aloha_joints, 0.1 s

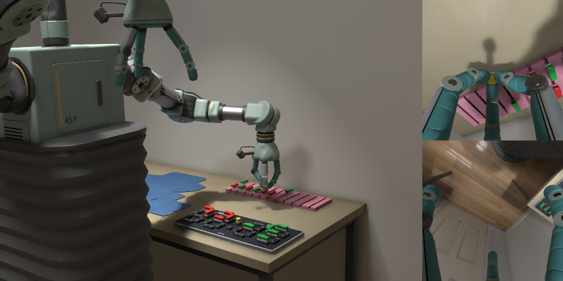R joints 119 23 -78 103 -106 133 128, 382 -65 507, 0 0 -100, 0 100 0, 142, tips 0 -82 147, 71 41 147, -71 41 147. L joints -36 61 37 92 100 -107 13, 224 647 74, -1 0 -100, -100 9 1, 6, tips 0 11 144, 10 -7 145, -8 -6 145. Torso joints 456. Base. Camera 1074 -830 590, -57 79 -21, 81 58 -3
[-0.628, 1.056, 0.645, 1.602, 1.750, -1.866, 0.227, 0.04, 0.000, 0.011, 0.144, 0.010, -0.007, 0.145, -0.008, -0.006, 0.145, 2.081, 0.396, -1.359, 1.792, -1.856, 2.319, 2.242, 1.00, 0.000, -0.082, 0.147, 0.071, 0.041, 0.147, -0.071, 0.041, 0.147, 0.456, 0.000, 0.000, 0.000]

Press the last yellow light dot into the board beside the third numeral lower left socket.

[-0.683, 1.044, 0.581, 1.886, 1.728, -1.862, 0.511, 0.32, 0.000, -0.022, 0.119, -0.030, 0.018, 0.100, 0.032, 0.018, 0.099, 2.080, 0.396, -1.359, 1.792, -1.856, 2.318, 2.243, 1.00, 0.000, -0.082, 0.147, 0.071, 0.041, 0.147, -0.071, 0.041, 0.147, 0.456, 0.000, 0.000, 0.000]
